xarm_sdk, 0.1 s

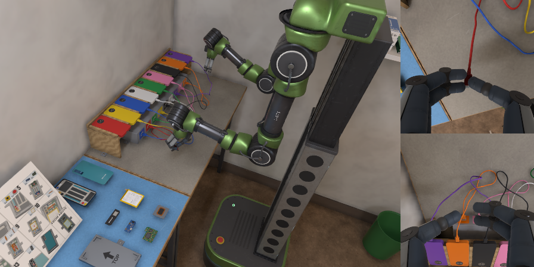R 506 -371 187, 8 -3 -100, -9 100 -4, 18, tips 0 -18 129, 12 17 131, -12 17 131. L 449 179 92, 27 6 -96, -51 -84 -19, 3, tips 0 10 129, 12 -10 131, -12 -10 131. Base. Camera 76 1048 1063, 22 -70 -68, -92 -37 9
right.set_servo_cartesian([506.0, -370.9, 186.6, -177.8, 4.4, -174.6])
right.set_gripper_position(121)
right.move_thumb(0.0, -18.1, 129.4)
right.move_index(11.5, 16.9, 130.8)
right.move_middle(-11.5, 17.0, 130.8)
left.set_servo_cartesian([448.7, 178.9, 91.8, -168.6, -11.0, -33.6])
left.set_gripper_position(17)
left.move_thumb(0.0, 10.1, 129.3)
left.move_index(11.5, -9.6, 131.3)
left.move_middle(-11.5, -9.6, 130.9)
base.move(0.0, 0.0, 0.0)

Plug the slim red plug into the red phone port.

right.set_servo_cartesian([506.2, -371.0, 186.5, -177.8, 4.4, -174.6])
right.set_gripper_position(126)
right.move_thumb(0.0, -18.3, 129.5)
right.move_index(11.5, 17.5, 131.3)
right.move_middle(-11.5, 17.5, 130.8)
left.set_servo_cartesian([456.4, 190.8, 101.1, -161.5, -11.4, -45.5])
left.set_gripper_position(0)
left.move_thumb(0.0, -5.9, 116.8)
left.move_index(11.5, 3.9, 123.3)
left.move_middle(-11.5, 3.9, 122.4)
base.move(0.1, 0.0, 0.0)
